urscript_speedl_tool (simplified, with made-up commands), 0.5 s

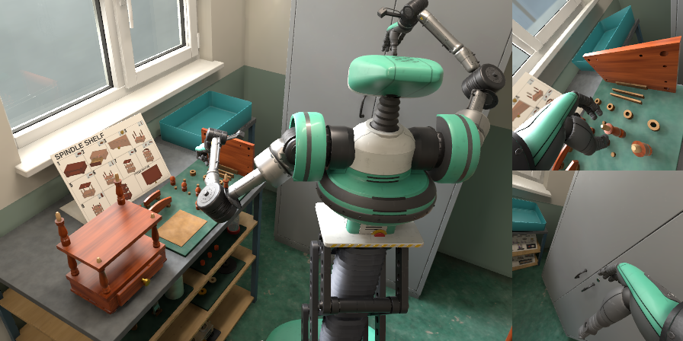R 512 541 1570, 0 100 0, -3 0 100, 96, tips 15 -12 123, 21 106 124, 4 106 125, -13 107 122, -28 104 102. L -146 968 1426, 0 100 0, 43 0 -90, 37, tips 15 -21 124, 23 -73 126, 6 -72 125, -10 -40 66, -22 -39 60. Base. Camera 1112, 2 57 82, 100 -3 0

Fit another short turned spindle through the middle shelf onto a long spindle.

right: speedl(in_tool([0.000, 0.000, 0.000, 0.00, 0.00, 0.00]), a=5)
right: rq_move(0)
right: set_thumb([0.000, 0.000, 0.000])
right: set_index([0.000, 0.000, 0.000])
right: set_middle([0.000, 0.000, 0.000])
right: set_ring([0.000, 0.000, 0.000])
right: set_little([0.000, 0.000, 0.000])
left: speedl(in_tool([-0.005, 0.003, 0.062, 0.00, 0.00, 0.00]), a=5)
left: rq_move(158)
left: set_thumb([0.000, 0.000, 0.000])
left: set_index([0.000, 0.000, 0.000])
left: set_middle([0.000, 0.000, 0.000])
left: set_ring([0.000, 0.000, 0.000])
left: set_little([0.000, 0.000, 0.000])
set_base([0.000, 0.000, 0.000])
